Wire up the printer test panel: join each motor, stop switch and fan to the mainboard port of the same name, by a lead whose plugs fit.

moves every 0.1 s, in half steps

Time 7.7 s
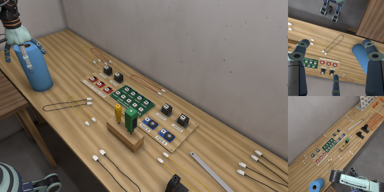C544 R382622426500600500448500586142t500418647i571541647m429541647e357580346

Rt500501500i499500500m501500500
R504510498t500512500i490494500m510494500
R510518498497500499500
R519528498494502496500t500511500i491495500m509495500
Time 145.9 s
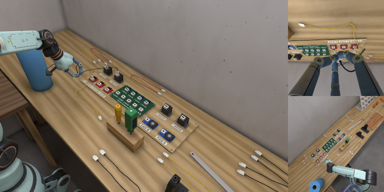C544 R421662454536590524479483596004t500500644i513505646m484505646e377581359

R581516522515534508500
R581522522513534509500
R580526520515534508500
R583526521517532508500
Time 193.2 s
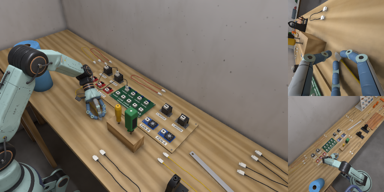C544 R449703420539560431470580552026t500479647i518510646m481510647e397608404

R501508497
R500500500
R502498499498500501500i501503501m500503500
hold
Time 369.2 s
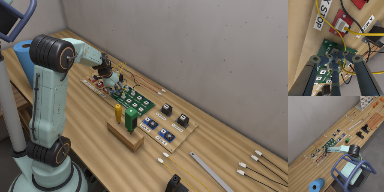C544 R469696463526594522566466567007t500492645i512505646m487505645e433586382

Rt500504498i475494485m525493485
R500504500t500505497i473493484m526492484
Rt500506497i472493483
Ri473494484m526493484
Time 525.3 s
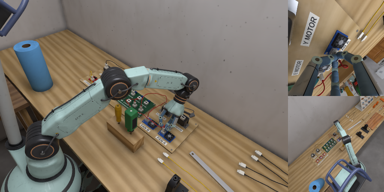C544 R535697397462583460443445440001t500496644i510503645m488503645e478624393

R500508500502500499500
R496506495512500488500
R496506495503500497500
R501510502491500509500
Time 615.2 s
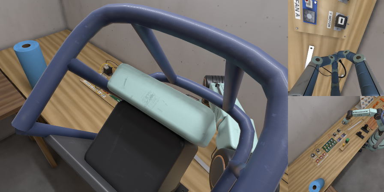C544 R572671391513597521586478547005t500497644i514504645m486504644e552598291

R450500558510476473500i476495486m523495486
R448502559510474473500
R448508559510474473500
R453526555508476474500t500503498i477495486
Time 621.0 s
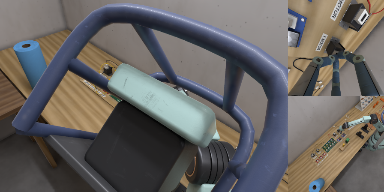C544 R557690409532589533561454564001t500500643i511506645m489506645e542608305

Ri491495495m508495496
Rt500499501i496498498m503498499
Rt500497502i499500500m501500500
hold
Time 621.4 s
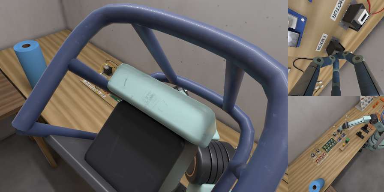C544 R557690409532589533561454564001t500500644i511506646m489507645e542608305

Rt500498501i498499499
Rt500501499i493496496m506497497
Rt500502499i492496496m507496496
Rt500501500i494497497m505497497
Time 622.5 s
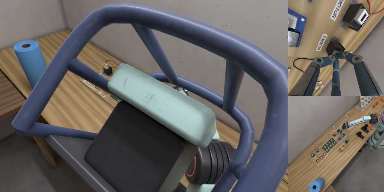C544 R557689409532589534561454564002t500499644i511506647m488507646e542608305

R500492500502502504500t500472502i509506499m491505500
R503478501503506507500t500468502
R508476503507512515500t500470501
R513480505510518522500t500495500
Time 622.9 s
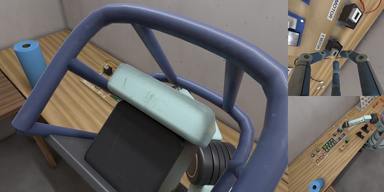C544 R557686409528590535567456560033t500470646i519511646m481511646e543607303

R518486505510522526500t500506500m499501500
R519490507510524526500
R521496508510524526500
R521498508510524526500
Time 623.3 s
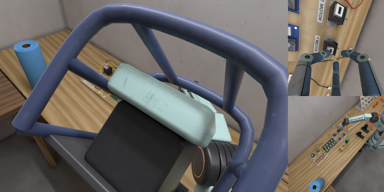C544 R561684411517591537583467544032t500475646i520512646m480512646e547607302

R522500510510524526500
R521502508510524526500
R519502509510526526500
R521502508510526526500
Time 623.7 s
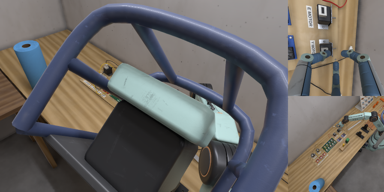C544 R565684413506591542595482525031t500476646i520512646m480512646e551607302

R521504508507524525500
R521504508507524525500
R519504509507524525500
R519504509508524527500
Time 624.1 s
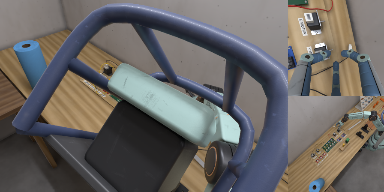C544 R569685415497589546600500506031t500476646i520512646m480512646e555609302

R521504508509524524500
R521506508507524525500
R521506508507526525500
R519506509507526525500
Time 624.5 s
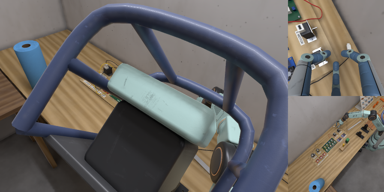C544 R574686417490584552597520488031t500476646i520512646m480512646e559610302

R520506506507524525500
R521504508507524525500
R521504508507526525500
R519504509507526525500
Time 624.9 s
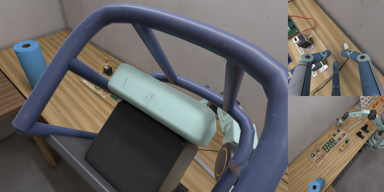C544 R578687419485579559588538471031t500476646i520512646m480512646e562611302

R519506509506526526500
R519508509506524526500
R519508509506524526500
R519508507506526526500
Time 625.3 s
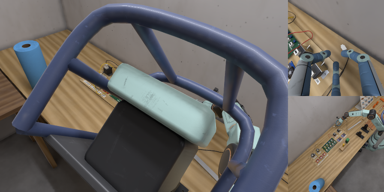C544 R582688421481573565571556458031t500476646i520512646m480512646e565613303

R517510508506526526500
R518510509506526526500
R518512509506524526500
R515514508505524524500
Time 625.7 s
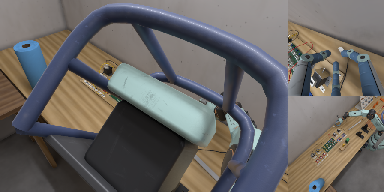C544 R586690423481567572550570448031t500476646i520512646m480512646e567615303

R510518508503526525500
R510518508504526527500
R509518509504524527500
R506520508501524526500
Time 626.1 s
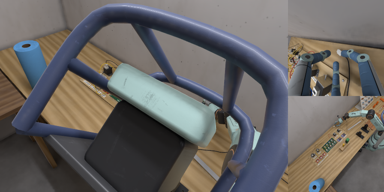C544 R588694425482562577524578443031t500476646i520512646m480512646e569617304

R504528509500518520500
R500536509
R499528507
R500514504
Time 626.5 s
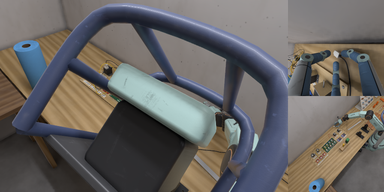C544 R589700427483560578513580441031t500476646i520512646m480512646e570621307

hold
R500500500
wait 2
R498500501
R498502505
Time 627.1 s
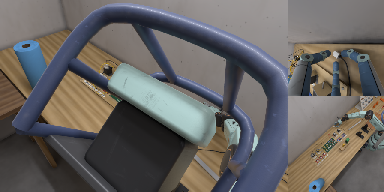C544 R588700427483560578513580441031t500476646i520512646m480512646e570621307

R495504509
R495506509
R495504509
R495504509
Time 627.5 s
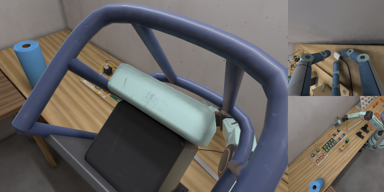C544 R588701429483560578513580441031t500476646i520512646m480512646e569623308

R493504510500498500500
R494504511
R496504511
R495504509
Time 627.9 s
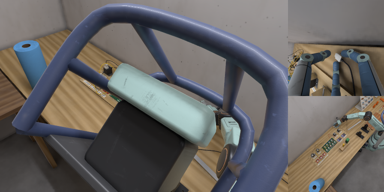C544 R586702431482560578514580441031t500476646i520512646m480512646e569625310

R495504509
R498506505
R500506500
R502506499
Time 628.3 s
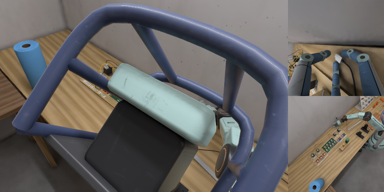C544 R586703432482560578514580441031t500476646i520512646m480511646e569626311

R500508500
R500500500t500501501i500500501
hold
Ri500501501m500502501
hold
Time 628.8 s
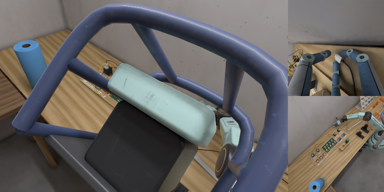C544 R586703432482560578514580441030t500477647i520511647m480511647e569626311

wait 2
R500502500t500504500i496498500m503499500
R500504500t500506500i495498500m504498500
R500506500t500506500i495498500m505498500
R501506502t500506500i495498500m504498500
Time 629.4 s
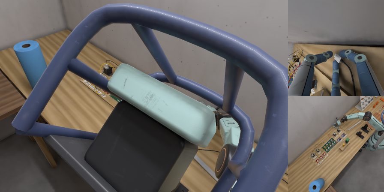C544 R586704432482560578514580441020t500482647i517508647m483508647e569626311

R501506502t500506500i499500500m501501500
R501508502t500506500
R498508501t500506500m500502500
R498508501t500506499
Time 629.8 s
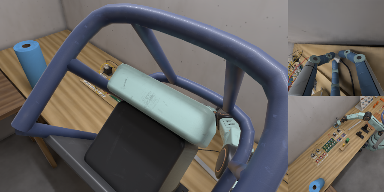C544 R586704432482560578513580441014t500490647i516507646m483507646e569626311

R499510503t500506499
R499512503t500502499i498502500m501503500
R499512503t500504498i493499498m507500498
R499512503t500508495i486495494m514496494
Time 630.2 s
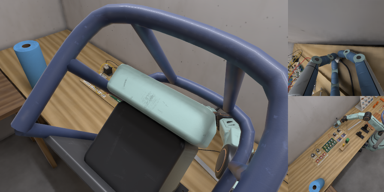C544 R586705432482560578514580442010t500494646i515504646m484504645e569627311

R499512503t500514491i479492488m521492489
Rt500514491i479493488m521493488
Rt500513492m521494489
Rt500512493
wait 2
R498502501
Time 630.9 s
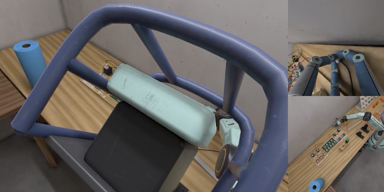C544 R586705432482560578514580442007t500496644i514503645m485503645e569627311

R498496501
R501488502
R500482500
R500486500t500509494i480492488m522493487
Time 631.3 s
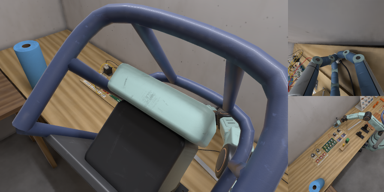C544 R586703432482560578514580441005t500498643i513505645m484504645e569626311

hold
hold
hold
R498484496500496496500t500508495m523493487
R496470495500492491500
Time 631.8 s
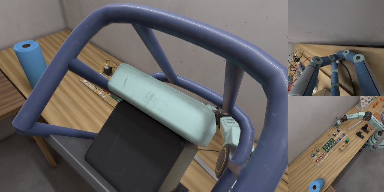C544 R586701432482560578515580442005t500498643i513505645m485504645e569625310

R492468493500484485500
R490476492498478477500
R488478492498474472500
R487480491498474472500
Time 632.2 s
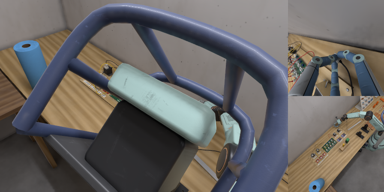C544 R584695430481564575536575445005t500498643i513505645m485504645e567621308

R486480489498474472500
R484480490498474472500t500507496m524494486
R484482490496474473500
R484484490496474473500
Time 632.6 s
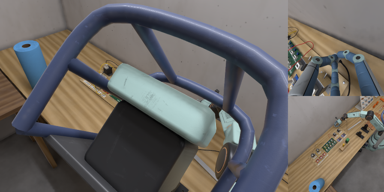C544 R580692428480569570561564453005t500498643i513504645m485504645e565618307

R484482490496474473500
R483484488495474471500
R483486486494474472500
R483484486494474474500t500507496i479493487
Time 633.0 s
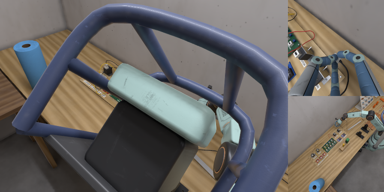C544 R577688425482575564581548466005t500498643i513504645m485504645e563615305

R483484488494476474500
R482486489496476473500
R482486489495474471500t500506496
R483484488494474472500
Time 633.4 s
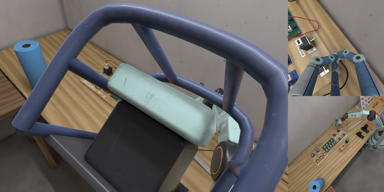C544 R573685422487580558594529482005t500498643i513504645m485504645e560612304

R482484489494474472500m525494485
R481486487494474472500t500506497
R481486487494476474500
R482484489494476474500i478493487
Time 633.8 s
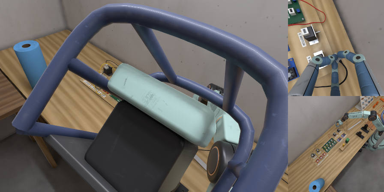C544 R570682419493584553600509500005t500497644i514504645m485504645e556609303

R483486488492476473500
R482484489491474471500
R482484489494474472500
R481486487494476472500
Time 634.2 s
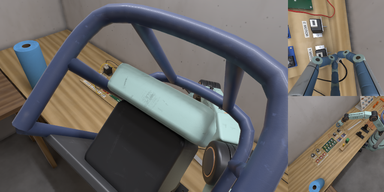C544 R566679416501588548597488519005t500498644i514505645m485504645e552607301

R483488486492476473500
R481486487492476473500
R481488487492476473500t500505497
R481490487491476471500
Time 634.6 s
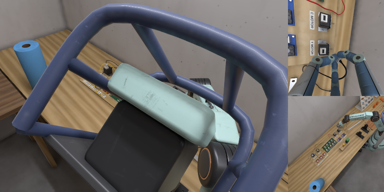C544 R562676413511589544588470537005t500497644i514504645m485504645e549604300

R479494488489476472500
R478498486490476474500
R480508485490478474500
R483520486489480476500m526494485
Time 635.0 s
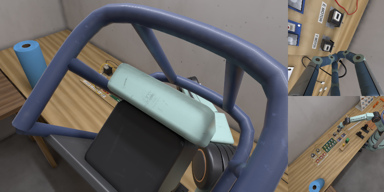C544 R558676410522588541572457554005t500497644i514504645m485504645e545603299

R488536492
R495542498498496496500
R500530500
Rt499505498
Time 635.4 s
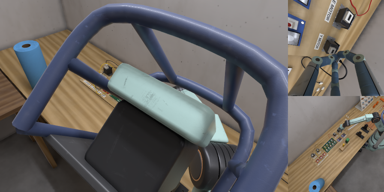C544 R557683409525588540566454559005t500497644i514504645m485505645e544604300

R499504498
Rm526495484
R500500500i477493486
hold
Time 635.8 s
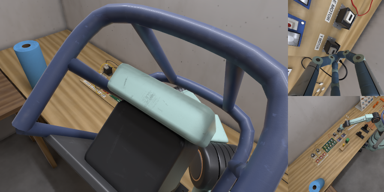C544 R557683409525588540566454559005t500498644i514504645m485505645e544604300

hold
R500506500498500501500t499504498i477494487
R501510502496500502500
R501510502495500504500
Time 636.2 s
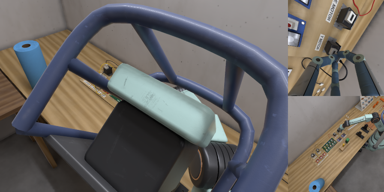C544 R557685409524589538567456560005t500498644i514505645m485505645e544605301

R501510502i477494486
R500508500
hold
R500502500
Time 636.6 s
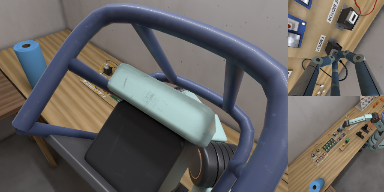C544 R557686409523590538567457560005t500498644i514505645m485505645e544605302

R500504500m526494484
hold
R500504500
hold
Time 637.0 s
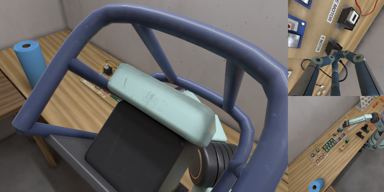C544 R557687409523590538567457560005t500498644i514505645m485505645e544605302

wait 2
R500500500
hold
R499502498505500496500
R498504496506500493500
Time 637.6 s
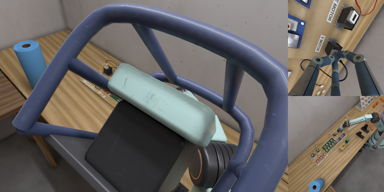C544 R557687409525588540566455560005t500498644i514505645m485505645e544605301

R500504500497502503500
R504504505486502513500
R501506502497500503500
R497508497510500489500
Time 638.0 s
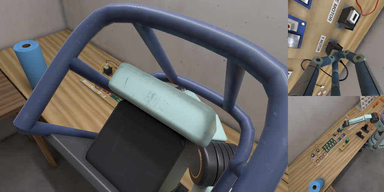C544 R557687409524590538568457560005t500498644i514505645m486505645e544606302

R497506497507500492500m526493483
R499504503497498503500i476494486
hold
R501504502497500503500t500503498
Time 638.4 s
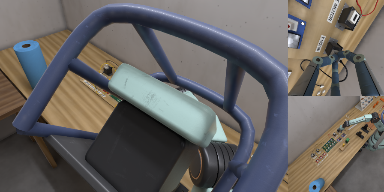C544 R557687409524589538567457560005t500498644i514505645m485505645e544605302

hold
hold
R500506500500500500500
R497508499506500493500
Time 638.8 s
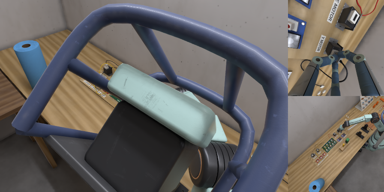C544 R557687409524589539567456560005t500498644i514505645m486505645e544605302

R497510497508500490500
R500510500497500503500i475494485
R504508505487500515500
R502510504497500503500
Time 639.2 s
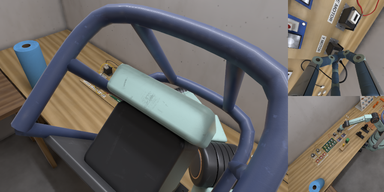C544 R557688409522590537568458560005t500498643i514505645m486505645e544606302

R497512499510500489500
R498510501501500497500
R503506505488500512500m526492483
R502508504495500504500i475495486
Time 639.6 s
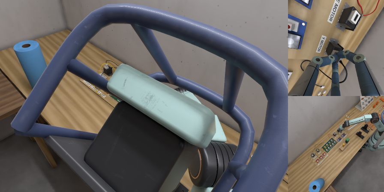C544 R557688409522590537568459560005t500498643i514505645m485505644e544606302

R497514499510500489500
R497512497507500492500
R498508501497500503500
R502506504494500505500
